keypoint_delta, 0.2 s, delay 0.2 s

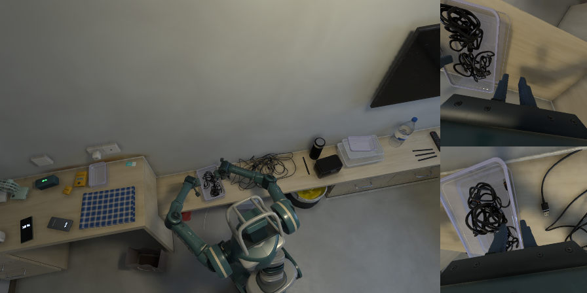R -133 1924 857, -22 97 4, 93 20 31, 28. L -312 1857 771, -7 97 23, -96 0 -29, 22. Base. Camera 1998, -6 86 50, 100 7 0

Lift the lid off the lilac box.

R498514500499499501499499501 B500500500
